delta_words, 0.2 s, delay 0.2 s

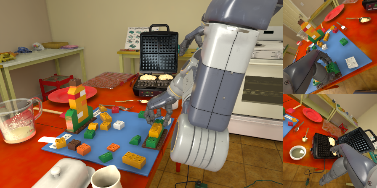R 243 174 989, 0 100 0, -79 0 62, 96, tips 15 -12 123, 21 106 124, 4 106 125, -13 107 122, -28 104 102. L 56 365 659, -1 100 0, 95 1 -32, 25, tips 14 -27 124, 23 -67 125, 5 -67 125, -10 -43 56, -22 -41 51. Base. Camera 414, -1 35 94, 100 2 0

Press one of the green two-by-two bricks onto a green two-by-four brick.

R left 1 L left 1 up 2 tipnear 1 open 8t500504500i500495500m500496500r500500500l501501501 B500500500
